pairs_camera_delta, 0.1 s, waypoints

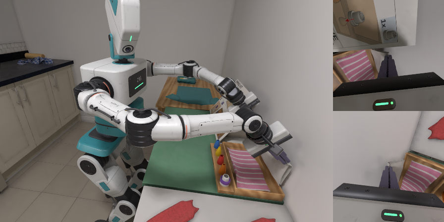R 418 171 610, 71 56 43, -70 59 39, 2. L 446 74 803, 68 72 13, 70 -59 -40, 2. Base. Camera 577, 5 -89 -45

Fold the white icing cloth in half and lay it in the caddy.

R: position x=+0 y=+1 z=+0 grip=-2 | L: position x=+0 y=+0 z=+1 rotation rx=+0.1 ry=+0.0 rz=+0.0 grip=+1 | base forward=+0 left=+0 turn_left=+0.0
